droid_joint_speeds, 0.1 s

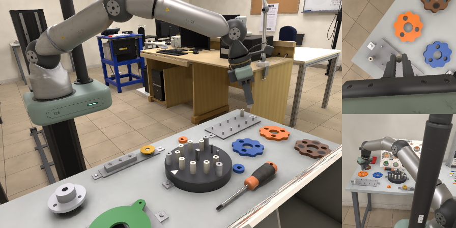R joints -36 61 11 51 -10 52 0, 614 500 110, 20 20 -96, 71 -70 0, 13. Torso joints 571. Base. Camera 1055 -118 389, -76 51 -40, 58 81 -6

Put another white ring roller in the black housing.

[0.49, -0.25, 0.16, 0.54, -0.05, -0.25, -0.30, 1.00, 0.003, 0.000, 0.000, 0.00]
